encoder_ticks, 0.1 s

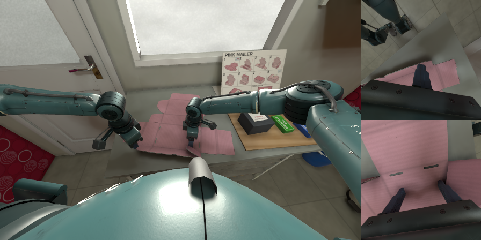R joints 85 9 -115 82 89 -64 -17, 448 0 15, 0 1 -100, -100 -2 0, 84. L joints 96 61 -112 133 80 -76 37, 319 221 113, 0 0 -100, 58 81 0, 0. Torso joints 430. Base. Head 7 49. Camera 104 10 536, 66 9 -75, 13 -99 0
3021,2145,741,2977,3065,1325,1856,84,3138,2745,779,3567,2963,1180,2474,0,430,0,0,2048,2133,2601

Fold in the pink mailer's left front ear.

3003,2142,729,2965,3054,1338,1855,84,3095,2764,760,3582,2909,1200,2589,0,429,0,0,2048,2134,2601
